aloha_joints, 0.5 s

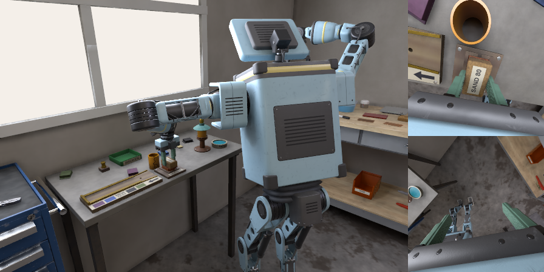R joints 3 138 34 101 138 -91 33, 398 -312 415, 0 0 -100, 0 -100 0, 110. L joints 100 111 -104 136 -104 73 -124, 221 470 53, 0 0 -100, 50 -87 0, 44. Torso joints 473. Base. Camera -920 588 584, 91 -24 -34, -26 -97 -3
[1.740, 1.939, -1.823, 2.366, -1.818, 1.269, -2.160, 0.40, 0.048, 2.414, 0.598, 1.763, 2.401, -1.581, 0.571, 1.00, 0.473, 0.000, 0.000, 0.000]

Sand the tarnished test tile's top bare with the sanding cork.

[1.731, 1.889, -1.815, 2.310, -1.802, 1.258, -2.166, 0.29, 0.048, 2.417, 0.600, 1.761, 2.403, -1.581, 0.572, 1.00, 0.473, 0.000, 0.000, 0.000]
